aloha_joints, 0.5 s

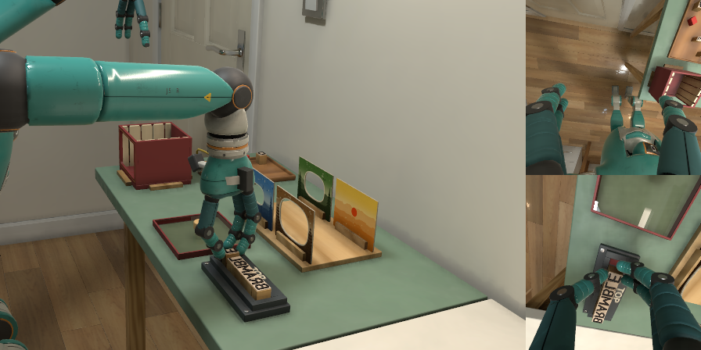R joints 125 128 -99 110 100 -83 -8, 364 -544 847, 3 -2 -100, 97 26 2, 14, tips 0 -16 145, 12 12 146, -12 18 147. L joints 138 64 -63 91 -66 115 -24, 484 151 1071, 0 0 -100, 0 -100 0, 126, tips 0 75 145, 12 -74 147, -12 -74 147. Torso joints 330. Base. Camera -52 -1267 1254, 52 79 -33, 85 -53 6
[2.404, 1.109, -1.103, 1.589, -1.147, 2.010, -0.412, 1.00, 0.000, 0.075, 0.145, 0.012, -0.074, 0.147, -0.012, -0.074, 0.147, 2.175, 2.234, -1.725, 1.925, 1.747, -1.453, -0.134, 0.11, 0.000, -0.016, 0.145, 0.012, 0.012, 0.146, -0.012, 0.018, 0.147, 0.330, 0.000, 0.000, 0.000]

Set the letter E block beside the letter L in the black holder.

[2.404, 1.109, -1.103, 1.589, -1.147, 2.010, -0.412, 1.00, 0.000, 0.075, 0.145, 0.012, -0.074, 0.147, -0.012, -0.074, 0.147, 2.169, 2.235, -1.732, 1.921, 1.745, -1.440, -0.141, 0.00, 0.000, -0.014, 0.144, 0.012, 0.013, 0.146, -0.012, 0.015, 0.146, 0.330, 0.000, 0.000, 0.000]
